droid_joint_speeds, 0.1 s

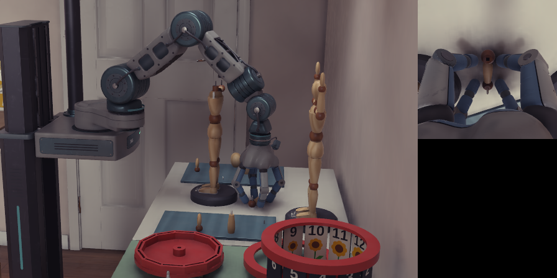R joints 42 -28 43 98 0 38 59, 581 -211 19, 0 0 -100, 29 -96 0, 49, tips 0 -35 157, 34 0 157, 0 34 157, -34 0 157. Torso joints 587. Base. Camera 620 -1902 631, -10 96 -25, 99 11 1

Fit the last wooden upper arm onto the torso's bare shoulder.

[-0.01, 0.01, 0.03, -0.04, 0.00, 0.01, 0.00, 0.69, 0.000, 0.000, 0.000, 0.000, 0.000, 0.000, 0.000, 0.000, 0.000, 0.000, 0.000, 0.000, 0.000, 0.000, 0.000, 0.00]
